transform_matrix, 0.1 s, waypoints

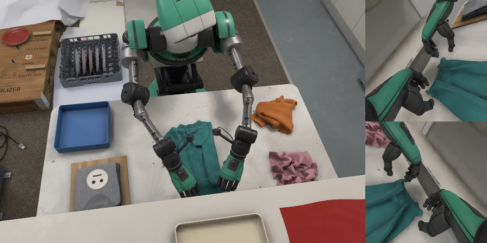R 820 -93 61, 4 2 -100, 87 50 5, 36, tips 15 21 124, 21 72 125, 4 72 125, -12 72 122, -28 75 109. L 810 51 56, 4 -2 -100, -81 58 -4, 36, tips 15 -22 124, 21 -72 126, 4 -72 126, -13 -72 122, -28 -74 110. Base. Camera 1156 -193 1093, -52 11 -85, 18 98 2
right matrix: -0.496 0.867 0.045 0.820 0.868 0.496 0.025 -0.093 -0.001 0.051 -0.999 0.061; gripper: 0.036; thumb: 0.015 0.021 0.124; index: 0.021 0.072 0.125; middle: 0.004 0.072 0.125; ring: -0.012 0.072 0.122; little: -0.028 0.075 0.109
left matrix: -0.579 -0.815 0.035 0.810 -0.816 0.578 -0.018 0.051 -0.006 -0.039 -0.999 0.056; gripper: 0.036; thumb: 0.015 -0.022 0.124; index: 0.021 -0.072 0.126; middle: 0.004 -0.072 0.126; ring: -0.013 -0.072 0.122; little: -0.028 -0.074 0.110
base: 0.000 0.000 0.000

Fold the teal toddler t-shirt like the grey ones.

right matrix: -0.434 0.900 0.048 0.808 0.901 0.433 0.026 -0.105 0.002 0.054 -0.999 0.086; gripper: 0.035; index: 0.021 0.073 0.125; ring: -0.012 0.073 0.122
left matrix: -0.526 -0.849 0.046 0.802 -0.851 0.525 -0.021 0.063 -0.006 -0.051 -0.999 0.080; thumb: 0.015 -0.021 0.124; index: 0.021 -0.073 0.125; middle: 0.004 -0.072 0.125; ring: -0.013 -0.071 0.122; little: -0.028 -0.075 0.110
